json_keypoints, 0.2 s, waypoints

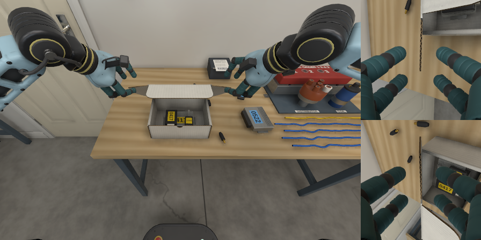R 507 -161 227, 53 31 -79, -83 0 -56, 31, tips 19 -24 131, 19 24 131, -19 24 131, -19 -24 131. L 510 163 223, 54 -31 -79, -83 0 -56, 32, tips 18 24 131, 19 -24 131, -19 -24 131, -19 24 131. Base. Head 0 50. Camera 130 0 498, 64 0 -77, 0 -100 0
{"right": {"points": [442.6, -197.9, 321.8, 527.9, -160.9, 241.7, 485.3, -160.7, 212.9], "thumb": [18.7, -23.8, 131.2], "index": [18.6, 23.8, 130.9], "middle": [-18.6, 23.6, 131.0], "ring": [-18.6, -23.7, 131.0]}, "left": {"points": [445.5, 199.9, 317.8, 488.4, 162.7, 209.0, 531.0, 162.8, 238.0], "thumb": [18.5, 24.0, 131.4], "index": [18.6, -23.7, 131.1], "middle": [-18.6, -23.8, 130.9], "ring": [-18.6, 23.5, 130.8]}, "base": [0.0, 0.0, 0.000], "head": [0.000, 0.872]}

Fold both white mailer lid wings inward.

{"right": {"points": [448.6, -194.0, 312.3, 531.1, -157.0, 230.2, 494.2, -156.8, 205.3], "thumb": [18.7, -18.8, 131.2], "index": [18.6, 18.8, 130.9], "middle": [-18.6, 18.6, 131.0], "ring": [-18.6, -18.7, 131.0]}, "left": {"points": [451.5, 195.9, 309.3, 497.6, 158.6, 202.7, 533.8, 158.8, 227.3], "thumb": [18.5, 18.0, 131.3], "index": [18.6, -18.7, 131.1], "middle": [-18.6, -18.8, 130.9], "ring": [-18.6, 19.5, 130.8]}, "head": [0.004, 0.861]}
